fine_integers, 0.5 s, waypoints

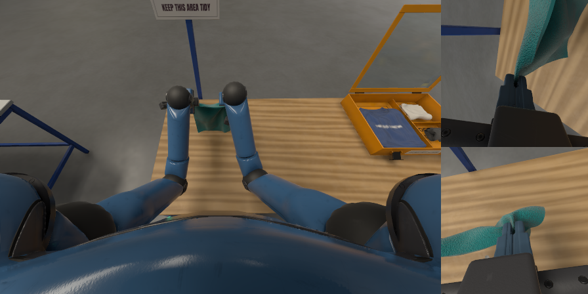R 619 -39 301, 66 2 -75, 2 -100 0, 4. L 616 136 291, 66 1 -75, -75 -1 -66, 4. Base. Head 0 60. Camera 97 0 788, 50 0 -87, 0 -100 0
61924,-3941,30087,-29332,-331,-11016,410,61628,13627,29063,-18091,17830,-6765,430,0,0,0,14,10481

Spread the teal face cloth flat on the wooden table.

61925,-4441,26587,-29351,-311,-11089,241,61628,13627,24063,-18083,17796,-6805,0,-4,2,1,28,10464
